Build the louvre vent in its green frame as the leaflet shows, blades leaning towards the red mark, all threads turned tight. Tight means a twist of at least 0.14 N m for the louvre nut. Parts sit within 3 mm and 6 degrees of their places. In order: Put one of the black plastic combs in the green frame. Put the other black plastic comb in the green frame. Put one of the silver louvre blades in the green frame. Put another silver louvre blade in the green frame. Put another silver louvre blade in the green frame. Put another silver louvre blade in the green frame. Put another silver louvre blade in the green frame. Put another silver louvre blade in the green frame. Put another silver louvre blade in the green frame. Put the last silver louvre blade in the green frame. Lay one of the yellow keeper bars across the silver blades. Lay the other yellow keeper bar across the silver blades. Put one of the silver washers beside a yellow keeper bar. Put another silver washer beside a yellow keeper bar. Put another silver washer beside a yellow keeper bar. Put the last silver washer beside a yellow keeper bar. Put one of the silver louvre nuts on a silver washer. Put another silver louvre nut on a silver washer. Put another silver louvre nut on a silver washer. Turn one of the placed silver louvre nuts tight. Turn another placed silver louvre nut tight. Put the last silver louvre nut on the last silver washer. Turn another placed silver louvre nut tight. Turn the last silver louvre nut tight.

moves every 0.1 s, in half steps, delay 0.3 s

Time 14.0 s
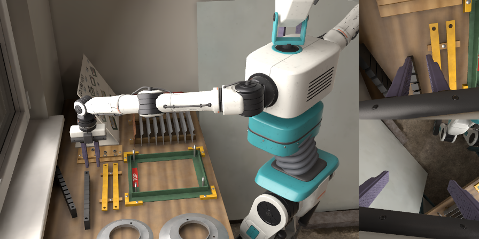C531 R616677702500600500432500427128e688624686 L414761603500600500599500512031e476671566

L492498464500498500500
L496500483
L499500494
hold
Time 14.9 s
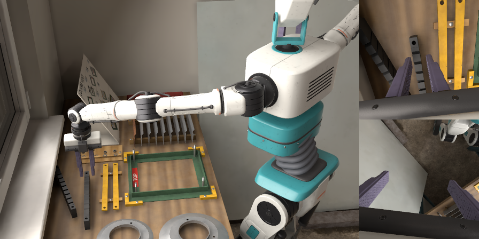C531 R616677702500600500432500427128e688624686 L411761590500600500599500516031e475670557

L499500487
hold
hold
hold
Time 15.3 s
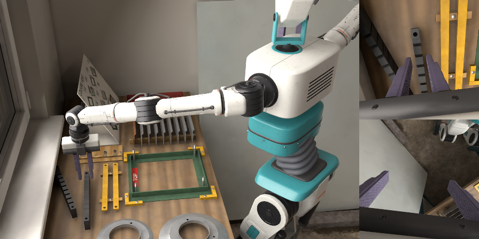C531 R616677702500600500432500427128e688624686 L411761586500600501598500517031e475670555

L503506485
L505512467
L508518448498502499500
L509522439
L508524443e503498462
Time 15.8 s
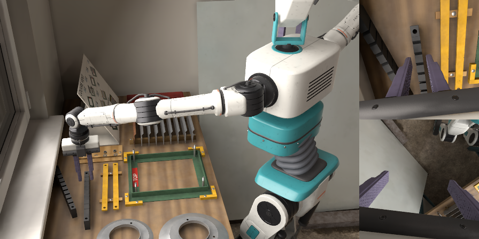C531 R616677702500600500432500427128e688624686 L411762584500600500598500517031e475670554

L506524454499500502500
L504522472
L503520481
hold
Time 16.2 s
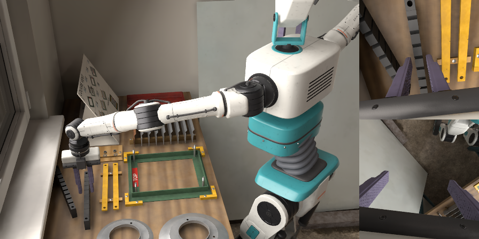C531 R616677702500600500432500427128e688624686 L413767572500600500599500516031e476670545

L499502497
hold
hold
L500500500500500500469
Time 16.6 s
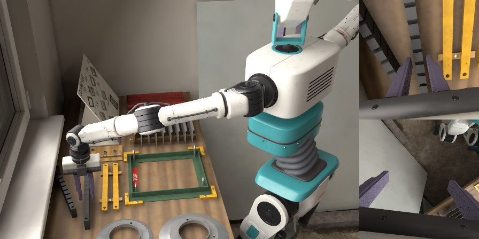C531 R616677702500600500432500427128e688624686 L414770568500600499599500516031e477671542

hold
hold
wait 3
L500492500
L500478500
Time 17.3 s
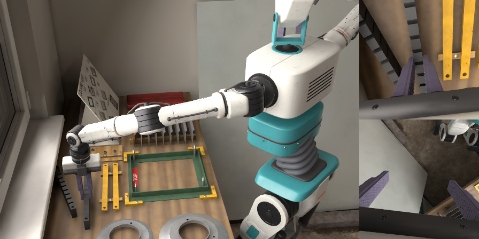C531 R616677702500600500432500427128e688624686 L414770568500600499599500516017e477671542

L499458502
L502438501
L502424504
L505418503501498498500
L521430519501486498500
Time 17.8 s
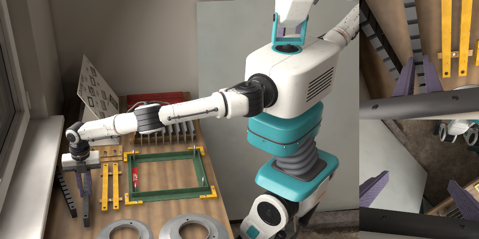C531 R616677702500600500432500427128e688624686 L413766568500600499599500516017e477669540

L547454545500470500500
L569478563500458500500
L579492573500452500500e504484491
L584500576501450498500e498482506
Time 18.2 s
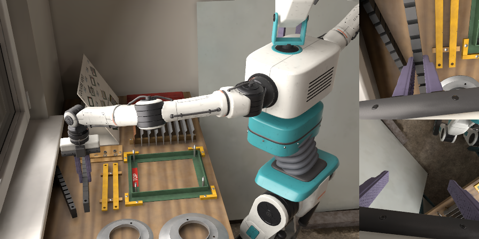C531 R616677702500600500432500427128e688624686 L417748571500600500597500524018e479660532

L585502579501450498500
L585500579501448498500
L583500578501448498500
L583500578501448498500
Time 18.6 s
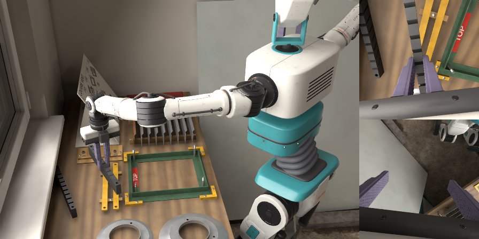C531 R616677702500600500432500427128e688624686 L432747585499600499585501553018e479657532

L584502576500448500500
L584502576500448500500e490488556
L583500578501448498500e492484559
L583500578501448498500
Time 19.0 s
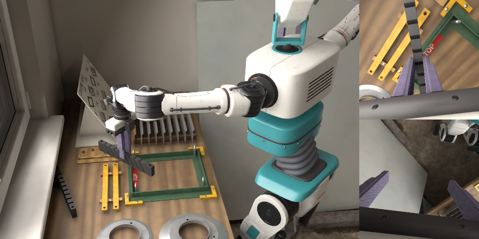C531 R616677702500600500432500427128e688624686 L450747603500600499558501581018e477655538

L584500576500448500500
L579500570500452500500
L569502563501458498500
L551510547501470498500
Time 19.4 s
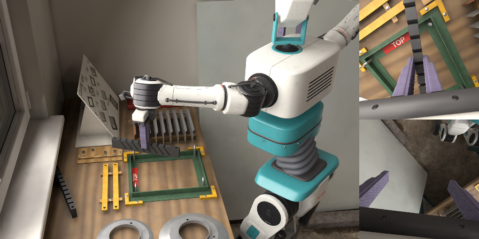C531 R616677702500600500432500427128e688624686 L470748622500600499518501598018e475653555

L525520524500484500500
L509520508502494501500
hold
hold
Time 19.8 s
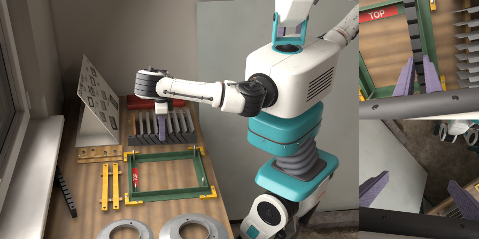C531 R616677702500600500432500427128e688624686 L483750634500600499490501600018e476654566

hold
hold
L497506501500498500500
L495514504
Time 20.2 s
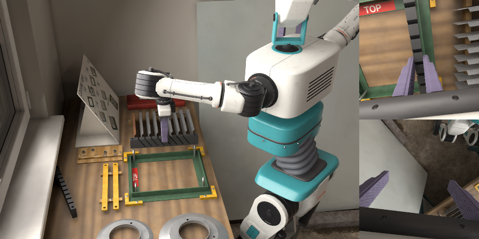C531 R616677702500600500432500427128e688624686 L484752635500600500489500599018e476654566

L498518503
L499516502501500498500
L499514502498500496500
L497516501496500495500
L496516502498500496500
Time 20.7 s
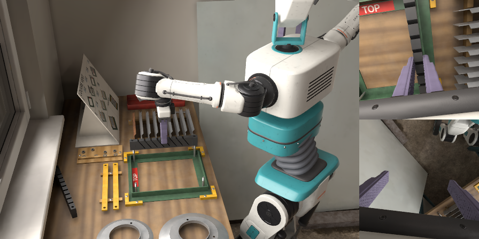C531 R616677702500600500432500427128e688624686 L483754635500600500488500599018e476656568

L497518501498500499500
L498520499
L498524499502500504500e501502503
L498528499504500505500
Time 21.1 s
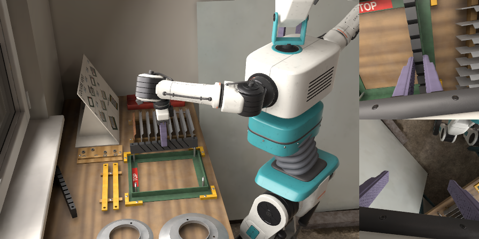C531 R616677702500600500432500427128e688624686 L483758636504600498488503599018e476658569

L498528499504500505500
L498528499
L498526499
L498520499
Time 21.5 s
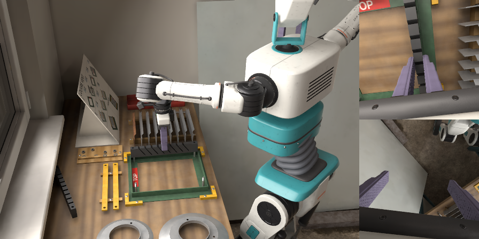C531 R616677702500600500432500427128e688624686 L483764635501600499488501599017e476661571

L498512499
hold
hold
L498504499500500500513
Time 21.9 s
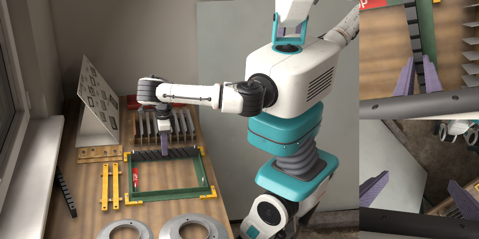C531 R616677702500600500432500427128e688624686 L483769635501600500488500599017e476663571

hold
hold
hold
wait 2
L502496501
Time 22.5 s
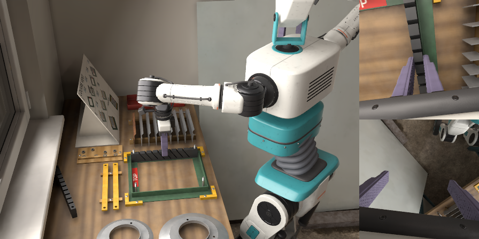C531 R616677702500600500432500427128e688624686 L483770635500600500488500599029e476663571

L502482501
L500466500
L497444498500498500500
L491432492499494502500
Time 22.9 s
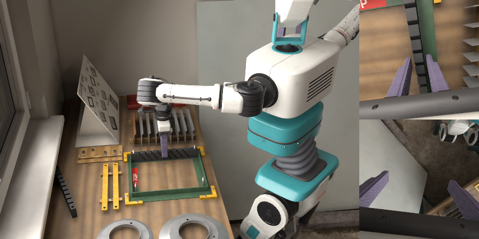C531 R616677702500600500432500427128e688624686 L483768635501600500488500599031e476663571

L465446470498482503500
L437468447497466505500e496476447
L416486431497456508500e497484438
L405492422499450509500e499490435
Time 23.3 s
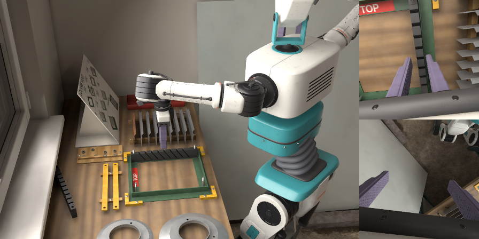C531 R616677702500600500432500427128e688624686 L480756632499600499482500598031e475656565

L400494419498448511500e501500436
L402494420498448511500
L402496420500448512500e505518441
L401496417501448513500e507516445
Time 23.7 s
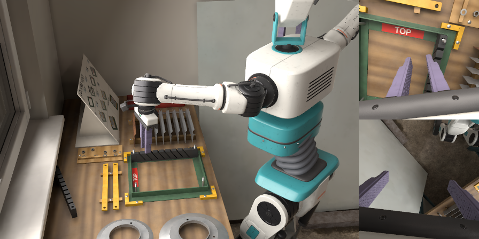C531 R616677702500600500432500427128e688624686 L460753616493600497448499585031e475654551

L401494417501450513500
L401492421501450513500
L401494421503450514500
L402494420505450515500
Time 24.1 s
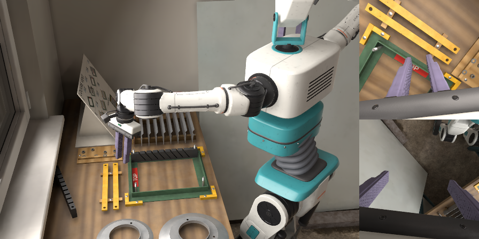C531 R616677702500600500432500427128e688624686 L441753600488599494422494562031e477657541

L403494418506450513500
L404496421506448513500e499506502
L407502426506446516500e496508509
L420514436509444520500e497510512
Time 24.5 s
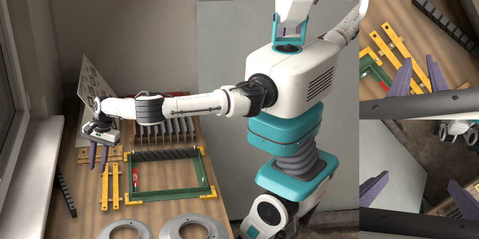C531 R616677702500600500432500427128e688624686 L417751579481598491404483523031e478659534

L448538459510444518500e496518514
L478554486510446518500
L494548498507460514500
L499532502505476510500
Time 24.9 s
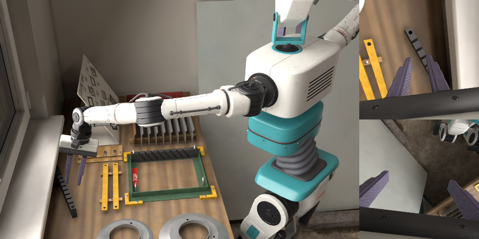C531 R616677702500600500432500427128e688624686 L401755565474596487406472480031e477662537

L501514503504488505500
hold
hold
L500500500
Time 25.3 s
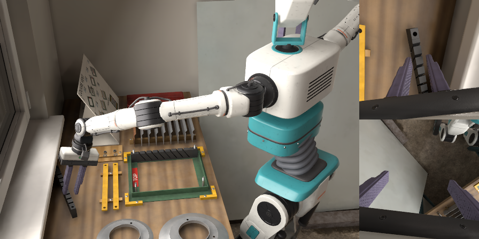C531 R616677702500600500432500427128e688624686 L400762565470594485415466460031e477665539

hold
L495504508
L488510518499502502500
L483514530
L481518533
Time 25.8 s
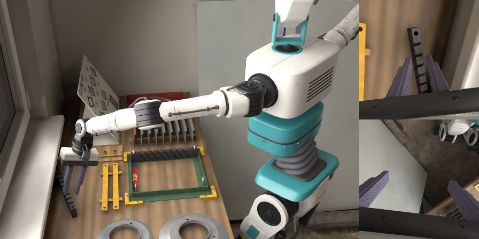C531 R616677702500600500432500427128e688624686 L400762566470594485415466459031e477665540

L484522521
L488524504
L491522499
L492520497
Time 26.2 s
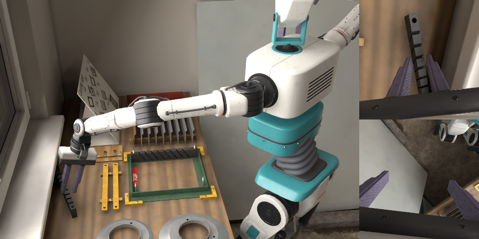C531 R616677702500600500432500427128e688624686 L396766571469594485415466460031e476668547

hold
hold
hold
L500500500
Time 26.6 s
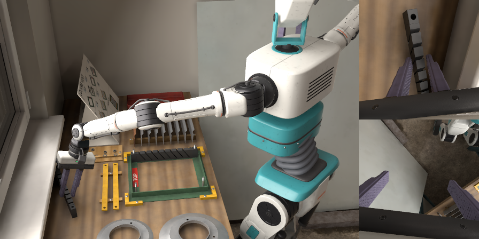C531 R616677702500600500432500427128e688624686 L394770571469594485415466460031e476673552

L500500500500502500469
hold
hold
hold
hold
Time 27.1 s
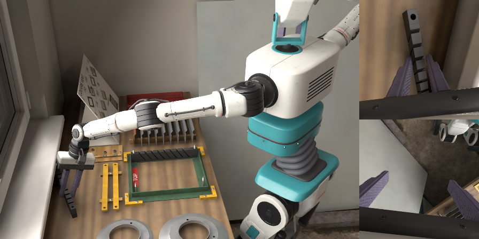C531 R616677702500600500432500427128e688624686 L394770571469594485415466461031e476673551

hold
L498502499
L498488499
L500470500
